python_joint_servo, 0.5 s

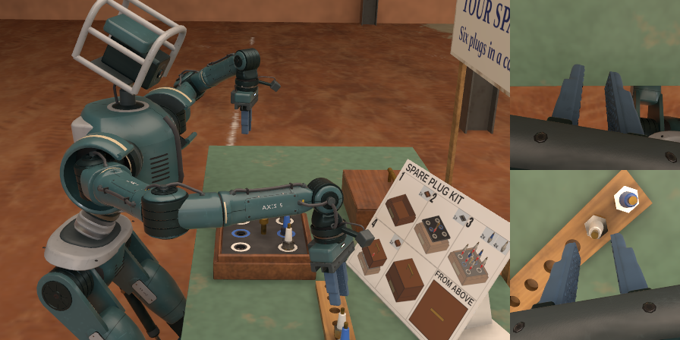R joints 98 44 -96 72 87 -83 44, 600 -323 116, 20 -6 -98, -28 -96 0, 31. L joints 92 101 -57 132 114 -115 37, 234 391 210, 0 0 -100, 1 -100 0, 22. Torso joints 299. Base. Camera 698 -1513 841, -21 91 -36, 97 23 1
right.servo_j([1.718, 0.773, -1.671, 1.258, 1.521, -1.454, 0.770])
right.gripper.move(0.031)
left.servo_j([1.603, 1.756, -1.002, 2.307, 1.996, -2.014, 0.653])
left.gripper.move(0.022)
torso.move(0.299)
base.move(0.000, 0.000, 0.000)

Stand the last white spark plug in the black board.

right.servo_j([1.622, 0.752, -1.675, 1.210, 1.483, -1.365, 0.753])
